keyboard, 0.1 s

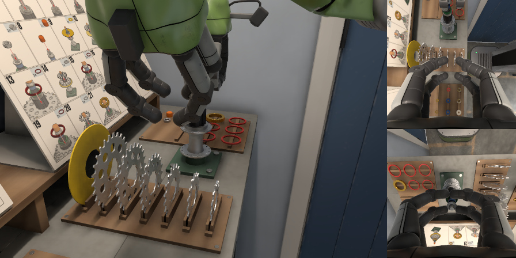R 24 157 517, 0 100 0, -24 0 -97, 0, tips 19 -11 128, 18 5 126, -18 15 131, -18 -15 131. L -23 110 321, 13 85 51, 97 0 -24, 12, tips 18 14 147, 18 -14 146, -18 -14 146, -18 14 146. Base. Camera 300, 1 41 91, 100 -2 0

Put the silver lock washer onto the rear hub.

R> f2
